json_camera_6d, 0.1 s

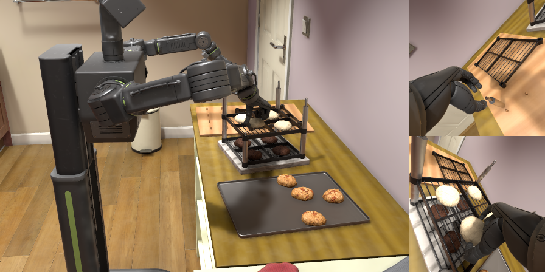R 168 -39 1479, 1 92 39, 73 -27 63, 35, tips 13 6 96, 13 71 95, 6 37 56, -9 35 49, -18 34 44. L 95 -237 1951, 1 92 39, -100 1 2, 26, tips 13 -20 104, 20 -59 105, 5 -59 105, -8 -33 55, -18 -33 50. Camera 1551, -1 -92 -39
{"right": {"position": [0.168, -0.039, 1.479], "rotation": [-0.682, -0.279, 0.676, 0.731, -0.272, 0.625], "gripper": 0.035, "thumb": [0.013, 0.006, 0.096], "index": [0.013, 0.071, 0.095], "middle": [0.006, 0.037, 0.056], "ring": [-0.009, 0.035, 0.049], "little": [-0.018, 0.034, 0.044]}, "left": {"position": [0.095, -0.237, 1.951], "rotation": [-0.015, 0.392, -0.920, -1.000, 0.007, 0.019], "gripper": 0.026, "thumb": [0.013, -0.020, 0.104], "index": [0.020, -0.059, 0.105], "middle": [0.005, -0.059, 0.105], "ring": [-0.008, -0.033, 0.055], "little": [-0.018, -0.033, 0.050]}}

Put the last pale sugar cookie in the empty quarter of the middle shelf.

{"right": {"position": [0.169, -0.038, 1.478], "rotation": [-0.681, -0.279, 0.677, 0.732, -0.272, 0.625], "gripper": 0.020, "thumb": [0.014, 0.011, 0.095], "index": [0.013, 0.067, 0.094], "middle": [0.006, 0.037, 0.056], "ring": [-0.009, 0.035, 0.049], "little": [-0.018, 0.034, 0.045]}, "left": {"position": [0.096, -0.236, 1.949], "rotation": [-0.015, 0.392, -0.920, -1.000, 0.007, 0.019], "gripper": 0.026, "thumb": [0.013, -0.020, 0.104], "index": [0.020, -0.058, 0.105], "middle": [0.005, -0.058, 0.105], "ring": [-0.008, -0.033, 0.055], "little": [-0.018, -0.033, 0.049]}}
